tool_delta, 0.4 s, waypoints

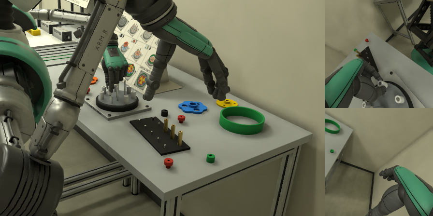R 51 256 636, 0 100 0, 95 0 32, 96, tips 15 -12 123, 21 106 124, 4 106 125, -13 107 122, -28 104 102. L -142 524 1300, 0 100 0, -44 0 90, 4, tips 16 -33 125, 17 -58 126, 7 -45 63, -10 -43 56, -22 -41 51. Base. Camera 1469, 3 41 91, 100 -7 0

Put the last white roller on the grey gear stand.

R500500500 L496496506499501500496t502488497i502512496r500500500l500500500 B500500500
